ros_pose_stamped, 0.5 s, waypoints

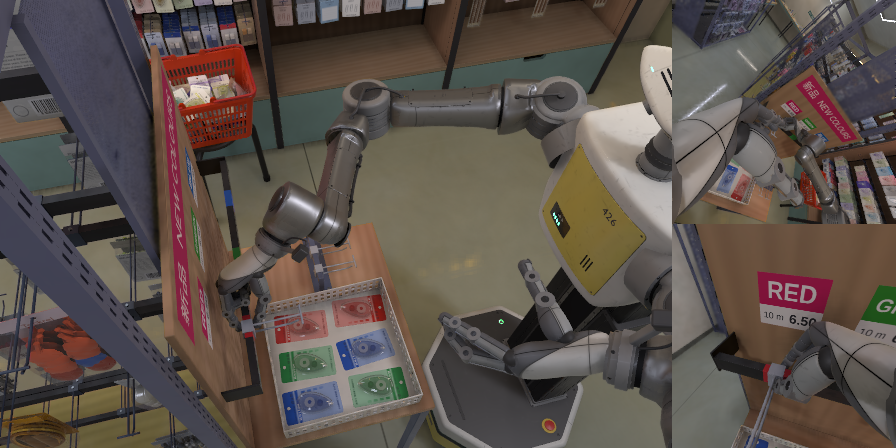R 784 18 394, 6 51 -86, 100 -3 6, 6, tips 16 35 134, 17 66 136, 7 48 68, -11 46 60. L 457 184 672, 22 -96 -18, -88 -28 37, 104, tips 9 10 133, 25 -112 135, 6 -113 135, -11 -113 131. Camera 712 420 1252, -13 -55 -82, -97 24 0
right_pose: {position: {x: 0.7839, y: 0.0179, z: 0.3942}, orientation: {x: -0.686, y: -0.676, z: -0.211, w: 0.167}}
right_gripper: {position: 0.0059}
right_thumb: {thumb_x: 0.0160, thumb_y: 0.0349, thumb_z: 0.1340}
right_index: {index_x: 0.0166, index_y: 0.0657, index_z: 0.1356}
right_middle: {middle_x: 0.0070, middle_y: 0.0484, middle_z: 0.0677}
right_ring: {ring_x: -0.0110, ring_y: 0.0462, ring_z: 0.0601}
left_pose: {position: {x: 0.4568, y: 0.1836, z: 0.6722}, orientation: {x: 0.685, y: -0.351, z: 0.414, w: 0.486}}
left_gripper: {position: 0.1037}
left_thumb: {thumb_x: 0.0088, thumb_y: 0.0099, thumb_z: 0.1331}
left_index: {index_x: 0.0249, index_y: -0.1125, index_z: 0.1348}
left_middle: {middle_x: 0.0065, middle_y: -0.1125, middle_z: 0.1353}
left_ring: {ring_x: -0.0114, ring_y: -0.1133, ring_z: 0.1313}

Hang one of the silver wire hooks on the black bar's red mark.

right_pose: {position: {x: 0.7842, y: 0.0178, z: 0.3929}, orientation: {x: -0.687, y: -0.676, z: -0.210, w: 0.167}}
right_gripper: {position: 0.0077}
right_thumb: {thumb_x: 0.0159, thumb_y: 0.0337, thumb_z: 0.1340}
right_index: {index_x: 0.0166, index_y: 0.0668, index_z: 0.1357}
right_middle: {middle_x: 0.0069, middle_y: 0.0482, middle_z: 0.0674}
right_ring: {ring_x: -0.0110, ring_y: 0.0457, ring_z: 0.0602}
left_pose: {position: {x: 0.4575, y: 0.1834, z: 0.6720}, orientation: {x: 0.685, y: -0.352, z: 0.414, w: 0.486}}
